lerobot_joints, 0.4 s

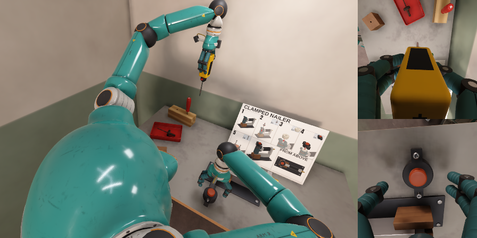R joints 91 35 -81 108 81 -82 -36, 374 -5 75, -1 0 -100, -61 79 1, 91, tips 0 -55 145, 12 54 147, -12 53 147. L joints 138 78 -100 74 -62 110 58, 466 360 464, -1 1 -100, 83 55 0, 36, tips 0 28 145, 12 -25 146, -12 -25 147. Torso joints 466. Base. Camera 26 -300 754, 35 71 -61, 92 -38 8
{"right_j1.pos": 90.8, "right_j2.pos": 34.7, "right_j3.pos": -81.0, "right_j4.pos": 107.7, "right_j5.pos": 81.3, "right_j6.pos": -81.7, "right_j7.pos": -35.5, "right_grip.pos": 72, "right_thumb_x.pos": 0.0, "right_thumb_y.pos": -54.8, "right_thumb_z.pos": 145.2, "right_index_x.pos": 11.5, "right_index_y.pos": 53.6, "right_index_z.pos": 146.6, "right_middle_x.pos": -11.5, "right_middle_y.pos": 53.4, "right_middle_z.pos": 146.6, "left_j1.pos": 138.0, "left_j2.pos": 78.2, "left_j3.pos": -99.6, "left_j4.pos": 74.5, "left_j5.pos": -62.1, "left_j6.pos": 110.2, "left_j7.pos": 58.2, "left_grip.pos": 29, "left_thumb_x.pos": 0.0, "left_thumb_y.pos": 28.0, "left_thumb_z.pos": 145.2, "left_index_x.pos": 11.5, "left_index_y.pos": -25.1, "left_index_z.pos": 146.3, "left_middle_x.pos": -11.5, "left_middle_y.pos": -25.2, "left_middle_z.pos": 146.8, "t1.pos": 466.3, "forward.pos": 0.0, "left.pos": 0.0, "turn_left.pos": 0.0}

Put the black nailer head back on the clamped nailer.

{"right_j1.pos": 89.2, "right_j2.pos": 33.7, "right_j3.pos": -83.6, "right_j4.pos": 106.5, "right_j5.pos": 78.8, "right_j6.pos": -79.1, "right_j7.pos": -35.6, "right_grip.pos": 62, "right_thumb_x.pos": 0.0, "right_thumb_y.pos": -46.8, "right_thumb_z.pos": 145.2, "right_index_x.pos": 11.5, "right_index_y.pos": 48.6, "right_index_z.pos": 146.6, "right_middle_x.pos": -11.5, "right_middle_y.pos": 48.4, "right_middle_z.pos": 146.6, "left_j1.pos": 138.2, "left_j2.pos": 78.1, "left_j3.pos": -99.6, "left_j4.pos": 74.4, "left_j5.pos": -62.1, "left_j6.pos": 110.4, "left_j7.pos": 58.2, "left_grip.pos": 16, "left_thumb_x.pos": 0.0, "left_thumb_y.pos": 3.2, "left_thumb_z.pos": 136.2, "left_index_x.pos": 11.5, "left_index_y.pos": -5.8, "left_index_z.pos": 140.1, "left_middle_x.pos": -11.5, "left_middle_y.pos": -6.6, "left_middle_z.pos": 140.7, "t1.pos": 466.1, "forward.pos": 0.0, "left.pos": 0.0, "turn_left.pos": 0.0}
